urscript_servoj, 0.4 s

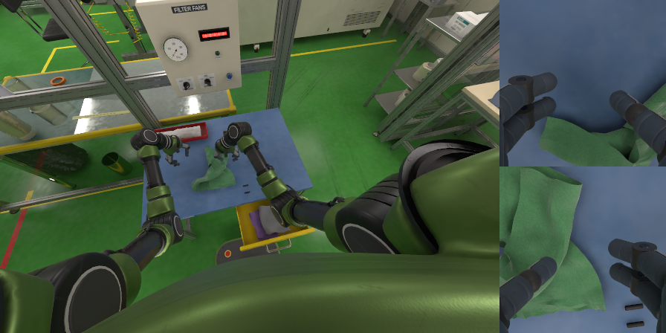R joints -17 15 91 35 -85 115, 559 -9 894, 8 0 -100, -9 -100 0, 44, tips 0 -31 146, 12 30 147, -12 31 147. L joints 7 18 89 36 -87 120, 608 220 902, 0 0 -100, 54 -84 0, 45, tips 0 32 145, 12 -30 147, -12 -30 146. Torso joints 667. Base. Camera 97 -14 1654, 45 -11 -88, -23 -97 0
servoj([-0.3039, 0.2644, 1.5941, 0.6098, -1.4911, 2.0024]) # right
rq_move(165) # right
set_thumb([0.000, -0.031, 0.146]) # right
set_index([0.012, 0.030, 0.147]) # right
set_middle([-0.012, 0.031, 0.147]) # right
servoj([0.1207, 0.3119, 1.5517, 0.6213, -1.5182, 2.0960]) # left
rq_move(164) # left
set_thumb([0.000, 0.032, 0.145]) # left
set_index([0.012, -0.030, 0.147]) # left
set_middle([-0.012, -0.030, 0.146]) # left
set_torso([0.667])
set_base([0.000, 0.000, 0.0000])

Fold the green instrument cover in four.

servoj([-0.3462, 0.4156, 1.3715, 0.5750, -1.3369, 1.9819]) # right
rq_move(164) # right
servoj([0.1417, 0.2237, 1.6711, 0.6351, -1.5739, 2.0723]) # left
set_base([0.000, 0.000, -0.0002])
